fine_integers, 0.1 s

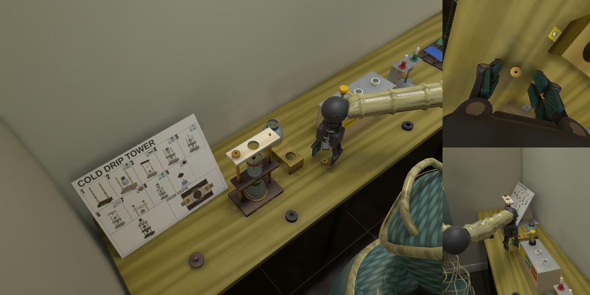R 631 -180 817, -1 1 -100, 87 49 0, 62. Camera -29 366 1885, 62 -14 -77, -35 -93 -10
63111,-17960,81662,-15775,-27015,-62,6204

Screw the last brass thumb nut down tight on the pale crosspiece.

63122,-17984,81393,-15801,-27020,-52,6203
